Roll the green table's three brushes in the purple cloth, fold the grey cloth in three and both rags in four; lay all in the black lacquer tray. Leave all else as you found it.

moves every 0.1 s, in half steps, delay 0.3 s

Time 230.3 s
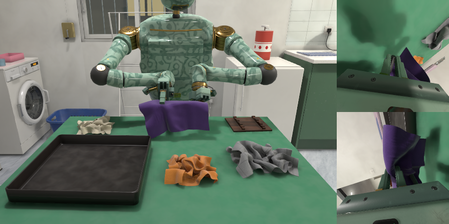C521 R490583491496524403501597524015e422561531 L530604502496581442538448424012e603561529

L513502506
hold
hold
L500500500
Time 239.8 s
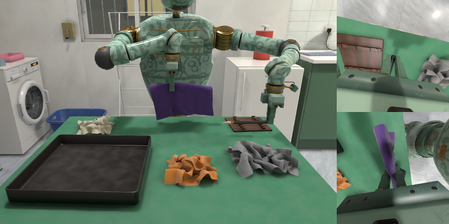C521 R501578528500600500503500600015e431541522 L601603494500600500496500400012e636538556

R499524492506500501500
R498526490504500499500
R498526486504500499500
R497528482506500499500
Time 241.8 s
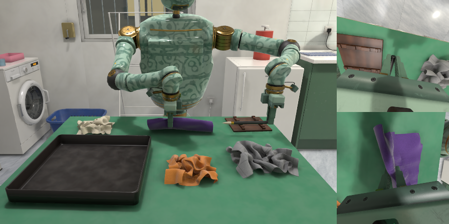C521 R498608498500598520504480598015e440566530 L601603494500600500496500400012e636538556

R500514488
R499510492
R499508494
R499506496
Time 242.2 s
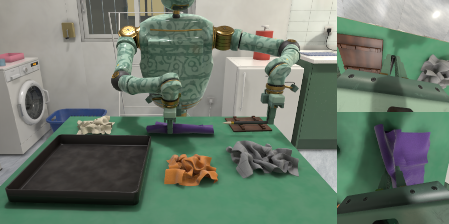C521 R498613493501598521503479598015e444568530 L601603494500600500496500400012e636538556

hold
hold
hold
hold
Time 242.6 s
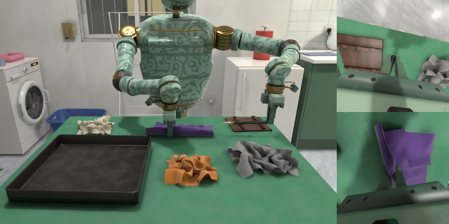C521 R498615492501598521503479598015e445568531 L601603494500600500496500400012e636538556

L495504497500500498500
L490512492
L490518490499502496500
L488520488499504496500
L486520490499502496500
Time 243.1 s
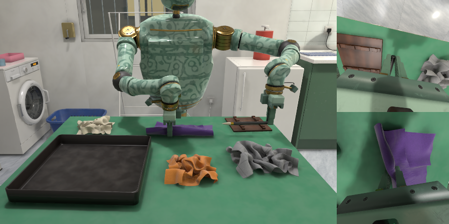C521 R498615492501598520503480598015e445568531 L600604493500600500496500400012e636538555

L484516493
L485514497
L486512498
L486510500
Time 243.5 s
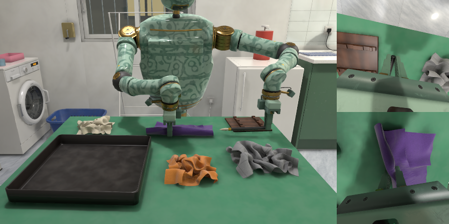C521 R498615492501598520503480598015e445568531 L597609491503600500495500400012e634541551

L486508500e494498491
L484506503
L484502501
L482502503
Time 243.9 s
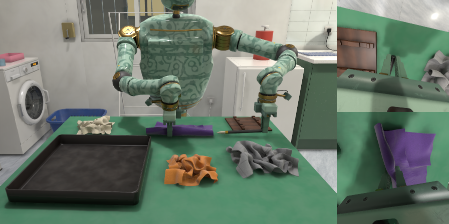C521 R498615492501598520503480598015e445568531 L594612490503600500495500400012e632542549

L481500505
L481498505
L481498505
L481500505
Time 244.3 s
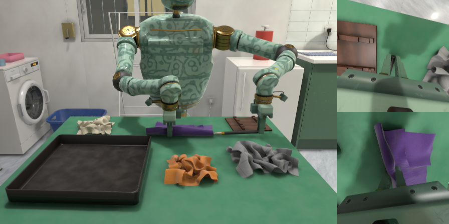C521 R498615492501598520503480598015e445568531 L591613490503600500495500400012e631542547

L479500506
L476498504
L476498502500502500500
L474500504
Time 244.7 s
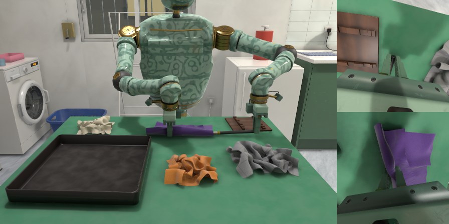C521 R498615492501598520503480598015e445568531 L586613492503600500495500400012e630543546

L474502504500502502500
L478500504
L482500503
L490500502500502500500
